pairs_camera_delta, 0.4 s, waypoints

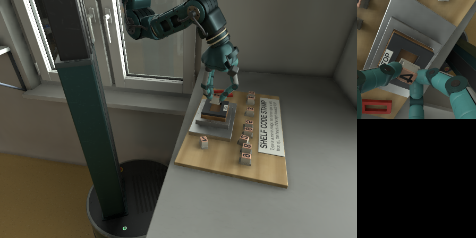R 101 -75 716, -10 80 60, -95 -25 18, 13, tips 0 -30 152, 6 4 152, -6 4 152. Base. Camera 463, -1 -82 -57

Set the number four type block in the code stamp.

position x=+1 y=+15 z=+9 rotation rx=-0.2 ry=-1.0 rz=+0.5 grip=-12 thumb thumb_x=+0 thumb_y=+21 thumb_z=-9 index index_x=-16 index_y=-10 index_z=-12 middle middle_x=+15 middle_y=-9 middle_z=-10 | base forward=+0 left=+0 turn_left=+0.1
